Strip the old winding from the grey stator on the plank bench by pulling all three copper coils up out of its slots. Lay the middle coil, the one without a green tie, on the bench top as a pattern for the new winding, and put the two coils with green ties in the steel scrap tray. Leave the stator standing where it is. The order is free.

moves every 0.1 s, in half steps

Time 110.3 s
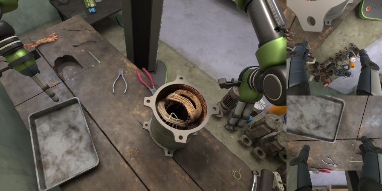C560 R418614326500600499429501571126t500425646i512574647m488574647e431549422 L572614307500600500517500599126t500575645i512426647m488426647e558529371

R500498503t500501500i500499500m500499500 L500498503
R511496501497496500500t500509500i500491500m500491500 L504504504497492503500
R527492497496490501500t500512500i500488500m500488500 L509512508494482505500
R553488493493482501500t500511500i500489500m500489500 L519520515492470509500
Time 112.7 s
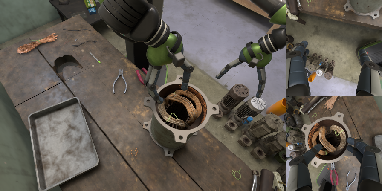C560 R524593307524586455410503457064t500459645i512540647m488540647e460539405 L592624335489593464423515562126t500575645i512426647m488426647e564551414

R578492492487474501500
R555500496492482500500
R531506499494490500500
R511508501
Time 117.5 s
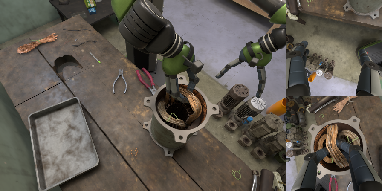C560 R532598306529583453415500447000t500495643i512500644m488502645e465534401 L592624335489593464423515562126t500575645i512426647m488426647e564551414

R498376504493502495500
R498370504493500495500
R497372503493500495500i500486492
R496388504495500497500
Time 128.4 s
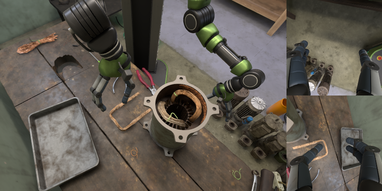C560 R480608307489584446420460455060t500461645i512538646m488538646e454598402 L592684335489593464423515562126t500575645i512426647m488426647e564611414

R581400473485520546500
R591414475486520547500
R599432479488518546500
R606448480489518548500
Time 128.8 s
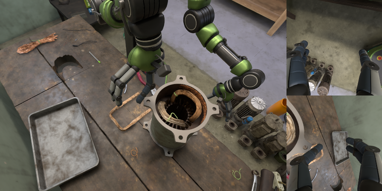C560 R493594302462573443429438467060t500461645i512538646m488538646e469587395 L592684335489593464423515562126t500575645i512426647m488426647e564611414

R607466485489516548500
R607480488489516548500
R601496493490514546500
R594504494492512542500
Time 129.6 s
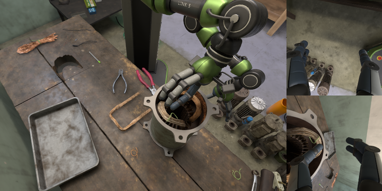C560 R521592299428543446459410482060t500461645i512538646m488538646e497561390 L592684335489593464423515562126t500575645i512426647m488426647e564611414

hold
R498508504
hold
hold
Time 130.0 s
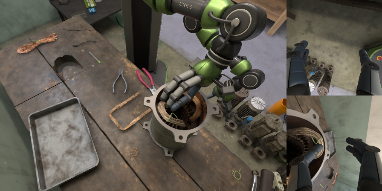C560 R522594299427543446460410482060t500461645i512538646m488538646e497559390 L592684335489593464423515562126t500575645i512426647m488426647e564611414

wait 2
R497508503t500504500i500496500m500496500
R497520503t500505500i500495500m500495500
R497538503499500501500t500505500i500495500
R499552501t500505500i500495500m500495500
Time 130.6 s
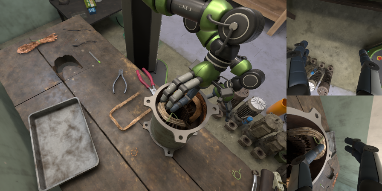C560 R522596299427543446460410482053t500465645i512534646m488535646e497560390 L592684335489593464423515562126t500575645i512426647m488426647e564611414

R497558503t500505500i500495500m500496500
R493560501t500503501i500495500m500496500
R482552495t500500502i500495500m500496500
R472540490t500497504i500495500m500496500
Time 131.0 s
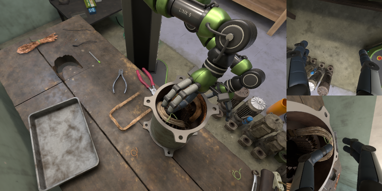C560 R523603299428542445460410483022t500490640i512528647m488530646e498559390 L593684336489592464423515562126t500575645i512426647m488426647e564611414

R465528488t500494506i500495500m500496500
R462520488t500492507i500495500m500496500 L497498500
R461516486t500491507i500495500m500496500 L496498498
Rt500495505i500495500m500496500 L496498498
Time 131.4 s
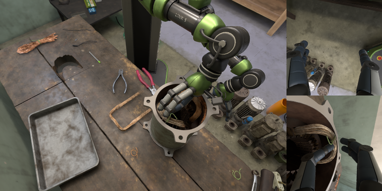C560 R520607298428543446460410482016t500491642i512523646m488525646e496561390 L592684335489593464423515562126t500575645i512426647m488426647e564611414

R482502492t500498503i500495500m500496500 L499498501
Ri500495500m500496500
Rt500499503i500495500m500496500
Ri500495500m500496500
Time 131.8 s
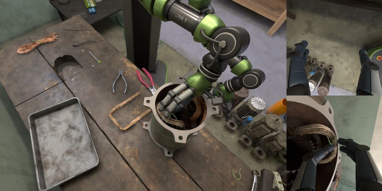C560 R521607298428543446460410482009t500492643i512517647m488521646e496561390 L592684335489593464423515562126t500575645i512426647m488426647e564611414

Rt500499503i500495500m500496501
Rt500500502i500495500m500496500
Rt500501502i500495500m500495500
Ri500495500m500495500
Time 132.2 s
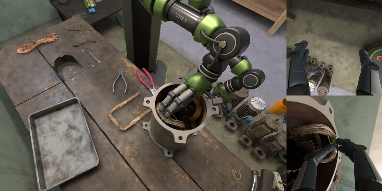C560 R521607298428543446460410482003t500494644i512511647m488516646e496561390 L592684335489593464423515562126t500575645i512426647m488426647e564611414

Rt500501502i500495500m500495500
Ri500495500m500495500
Rt500490501i500505499m500501500
R488500495t500479501i500515499m500510500
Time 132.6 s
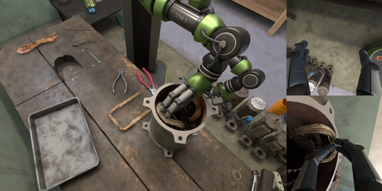C560 R521607298428543446460410482000t500494645i512509647m488511647e496561390 L592684335489593464423515562126t500575645i512426647m488426647e564611414

R496500501t500475500i500519498m500514500
R504500504500500500500t500476500i500513500
R512496511t500493500i500505500 L501498501
R512498511t500502501i500501501
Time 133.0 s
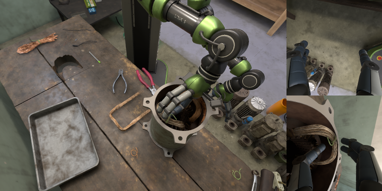C560 R520607297427543446460410483039t500468645i512525646m488524647e497559390 L592684335489593464423515562126t500575645i512426647m488426647e564611414

Rt500506501
hold
R493498501 L499498501
R485498498 L496498501
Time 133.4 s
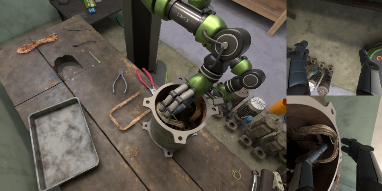C560 R522607298428543446460410482035t500473646i512526647m488525647e498559390 L593684335489593464423515562126t500575645i512426647m488426647e564611414

R480498496
R480498496
R480498496 L499498501
hold
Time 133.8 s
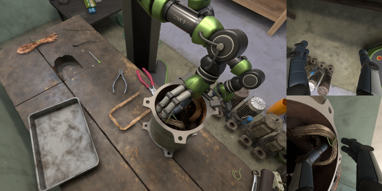C560 R519607297427543446460410482035t500473646i512526647m488525647e496561390 L592684335489593464423515562126t500575645i512426647m488426647e564611414

hold
hold
hold
R494496503t500505500i500495500m500496500
R493494501m500495500
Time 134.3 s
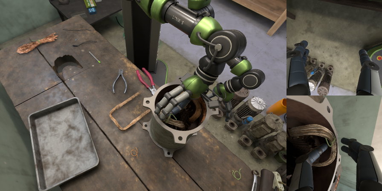C560 R518607297427543446460410482034t500474646i512525647m488525647e495561390 L592684335489593464423515562126t500575645i512426647m488426647e564611414

R493494501t500506500i500495500m500495500
Rt500506500i500495500m500495500
Rt500505500i500495500m500495500
Rt500506500i500495500m500495500
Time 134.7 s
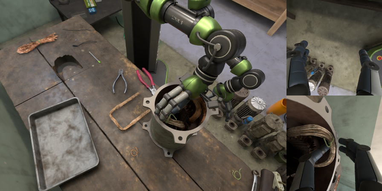C560 R518607296427543446460410482019t500482646i512518647m488518647e495562390 L592684335489593464423515562126t500575645i512426647m488426647e564611414

Rt500506500i500495500m500495500
Rt500503500i500495500m500495500
Rt500500499i500494500m500495500
Ri500494500m500495500
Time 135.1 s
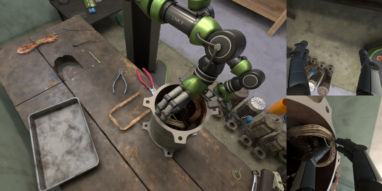C560 R518607296427543446460410482011t500484646i512512647m488512647e495562390 L592684335489593464423515562126t500575645i512426647m488426647e564611414

Ri500494500m500495500
Ri500494500m500495500
Ri500495500m500495500
Rt500508497i500494497m500494497
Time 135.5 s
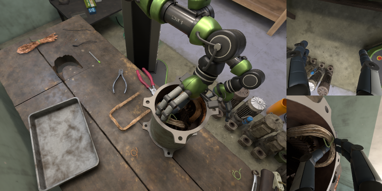C560 R518607296427543446460410483007t500483645i512507648m488508647e495562390 L592684335489593464423515562126t500575645i512426647m488426647e564611414

R498496504t500518492i500488493m500488493
R500494503t500526486i500481489m500482489
R500486503500498500500t500524487i500482490
R500480503t500523488m500482491
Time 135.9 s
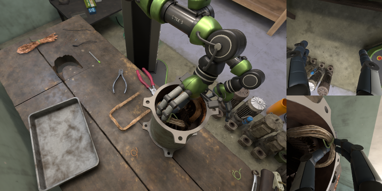C560 R518607296427543446460410482002t500486644i512505646m488506645e495562390 L592684335489593464423515562126t500575645i512426647m488426647e564611414

R497470503m500483492
R496462501499500501500m500484492
R496450501496502504500i500485492m500486493
R500438503491502508500i500485492m500486492
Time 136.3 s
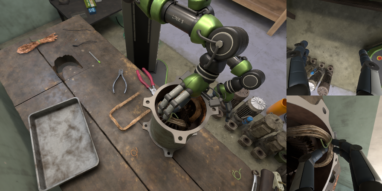C560 R518605296427542446461410481003t500481645i512500644m488500643e495563390 L592684335489593464423515562126t500575645i512426647m488426647e564611414

R501420504487502512500t500529486i500488493
R504400504485502516500t500533484m500493496
R502392509486502515500 L498496504
R501380507489502515500t500532485m500492496
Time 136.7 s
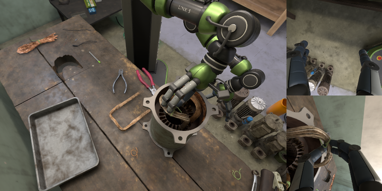C560 R518592297424533444468406488001t500479646i512497641m488497641e497560391 L592684335489593464423515562126t500575645i512426647m488426647e564611414

R498376504t500531486i500491495m500491495
R498376504t500529486i500489494m500489494
R498390504 L499498501
R497406505
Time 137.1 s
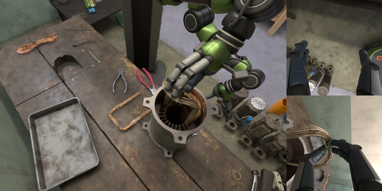C560 R519574297423528443472404491001t500481646i512499642m488499642e499555390 L592684335489593464423515562126t500575645i512426647m488426647e564611414

R496430504
R497450503t500527487i500486492m500487493
R497470503
hold
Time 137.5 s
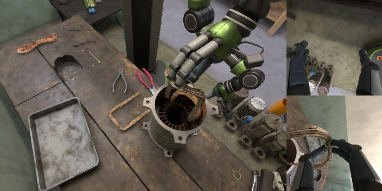C560 R518563296422528443472404491001t500481646i512499642m488499642e500552389 L592684335489593464423515562126t500575645i512426647m488426647e564611414

hold
hold
hold
R483494502498508491500
R466490498495516483500
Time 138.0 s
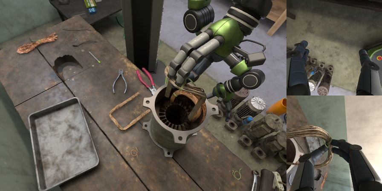C560 R518562297422528444472405491001t500481646i512499642m488499642e500552388 L592684335489593464423515562126t500575645i512426647m488426647e564611414

R444488494493526474500
R428486492493530468500
R411488491492534464500t500527488m500486492
R399488489492536464500
